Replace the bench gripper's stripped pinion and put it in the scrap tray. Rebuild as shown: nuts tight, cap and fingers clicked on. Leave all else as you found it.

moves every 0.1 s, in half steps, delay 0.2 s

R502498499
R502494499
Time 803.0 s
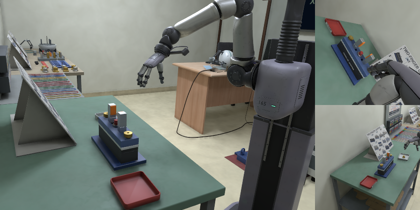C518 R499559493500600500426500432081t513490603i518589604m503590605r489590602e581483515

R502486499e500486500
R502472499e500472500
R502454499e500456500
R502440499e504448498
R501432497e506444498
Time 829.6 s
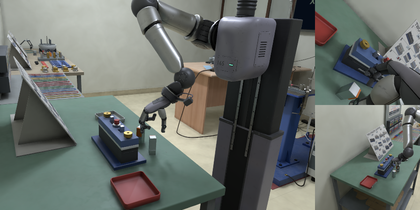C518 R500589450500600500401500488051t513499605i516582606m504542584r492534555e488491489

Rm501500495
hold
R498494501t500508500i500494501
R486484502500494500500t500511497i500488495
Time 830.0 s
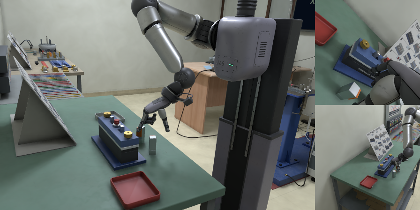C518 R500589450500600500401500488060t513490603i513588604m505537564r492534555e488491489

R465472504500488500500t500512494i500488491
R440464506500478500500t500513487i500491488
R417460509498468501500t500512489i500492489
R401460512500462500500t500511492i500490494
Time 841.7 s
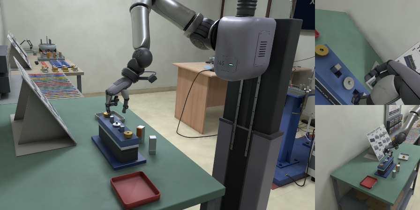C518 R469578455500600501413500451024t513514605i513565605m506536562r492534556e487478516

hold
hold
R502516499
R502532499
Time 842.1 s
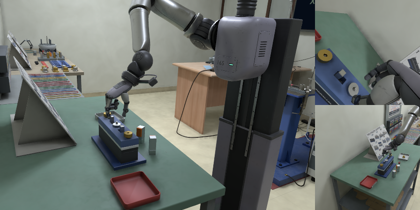C518 R470579453500600500413500451024t513514605i513565605m506536562r492534556e487479515

R502544499
R502542499e483538492
R502530499e488530497
hold
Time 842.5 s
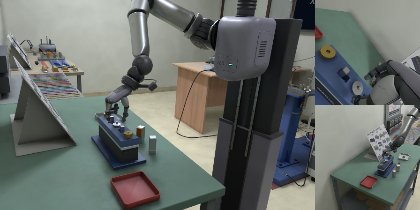C518 R470585453500600500413500451024t513514605i513565605m506536562r492534556e485483513

hold
hold
hold
Rt500505500i500496500
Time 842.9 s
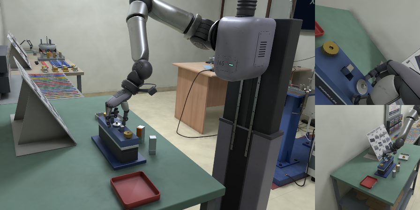C518 R470586453500600500413500451024t513514605i513565605m506536562r492534556e484485513

hold
Ri500496500
Rt500505500i500496500
Ri500496500
Rt500505500i500496500
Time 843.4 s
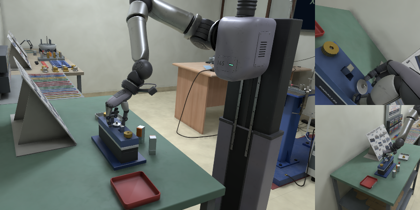C518 R470586453500600500413500451019t513517605i513561605m506536562r492534556e484485513

Rt500505500i500495500
Rt500506500i500501500
Rt500502500i500499500
Rt501508498i501493498m500500499r500500499
Rt501513496i502486496m500500497r500500497
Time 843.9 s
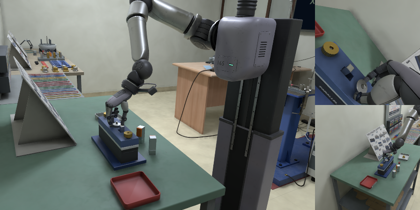C518 R470586453500600500413500451015t513520605i513559606m506536562r492534556e484485513

Rt501516495i502484495
R502492499m500500497
R502476499i502485496m500500497r500500498
R502458499t501513497i502487497r500500498
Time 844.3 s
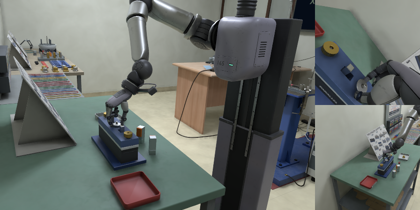C518 R470586453500600500413500451012t513522604i513557605m506536559r492534553e484485513

R501446497t500508498i501492498m500500497r500500498
R491446493t501506499i501493499r500500498
R470458487500502500500m500500498r500500498
R440478478500506500500m500501498r500501498
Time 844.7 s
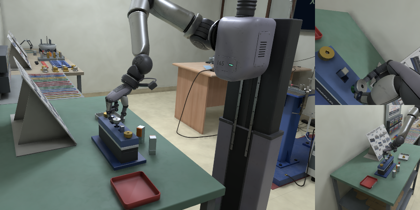C518 R469579453500600500413500451013t513521604i513557605m506536556r492534550e487480515

R412498468500512500500e498510464
R391518459500514500500e490528446
R380532453501516502500e484546433
R376544453501516502500t501509498i501492498r500501499
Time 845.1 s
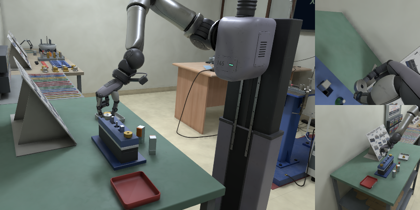C518 R455579448501600500410501456014t513521605i513557605m506537554r492535549e487479511

R376554453501516502500t500511497i501490497
R381566455499516503500t500512497i501489497m500501499r500501499
R389576458499514503500t501514496i502487496r500501499
R406584464499512503500t501515496i502486496
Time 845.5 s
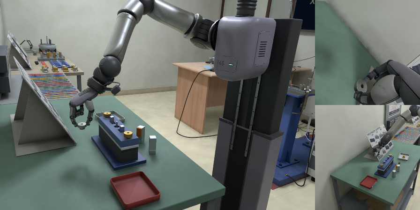C518 R438586441500600501407501463013t513521604i513557605m506537554r492536548e485490498

R427586472498510501500t502516496i502485496
R451580482
R472568490
R488552497
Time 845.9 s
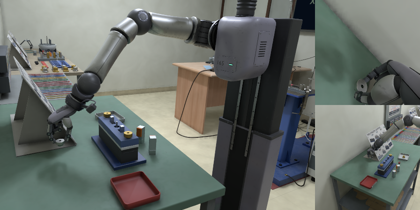C518 R425599436501600500405501468013t513522604i512557605m506538553r492536547e484508490

R497538499
R500524500t501510497i502489497
Rt500506498i501493498
R502504499501500502500
